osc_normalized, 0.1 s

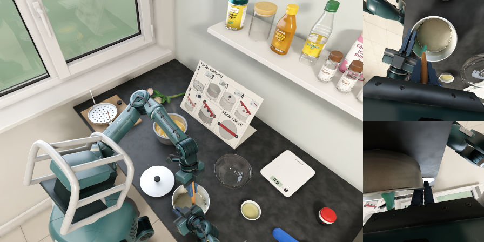R 311 -1 61, -24 76 -61, -96 -30 1, 5. L 382 6 166, -1 -33 -94, 91 39 -14, 13. Base. Camera 155 -399 1091, 27 61 -75, 92 -39 1

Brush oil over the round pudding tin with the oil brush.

[0.000, 0.000, 0.000, 0.000, 0.000, 0.000, 0.99, 0.044, -0.011, 0.009, 0.083, -0.076, 0.017, 1.00, 0.000, 0.000, 0.000]
